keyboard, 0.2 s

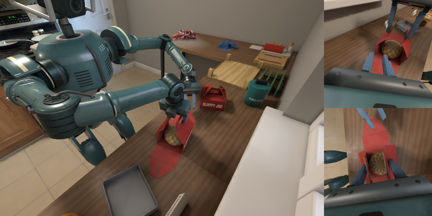R 56 460 466, 14 95 27, 89 0 -45, 63. L 129 481 566, -4 44 -89, -98 14 11, 26. Base. Camera 583, -1 65 76, 100 2 0

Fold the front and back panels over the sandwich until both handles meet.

R> f3 x7 L> d5 f6 w30 i3 q7 j3
